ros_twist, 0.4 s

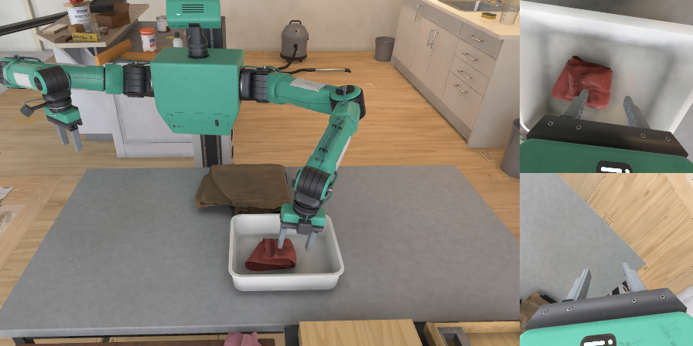R 472 -329 205, 0 1 -100, -51 -86 0, 59. L 710 378 58, 1 -16 -99, -10 98 -16, 66. Base. Camera 1509 338 815, -83 -6 -55, -8 100 1

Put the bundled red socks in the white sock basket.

right_twist: {linear: {x: 0.000, y: 0.000, z: 0.000}, angular: {x: 0.00, y: 0.00, z: 0.00}}
right_gripper: {position: 0.059}
left_twist: {linear: {x: -0.006, y: 0.009, z: 0.133}, angular: {x: 0.08, y: 0.00, z: -0.04}}
left_gripper: {position: 0.069}
cmd_vel: {linear: {x: 0.000, y: 0.000}, angular: {z: 0.000}}
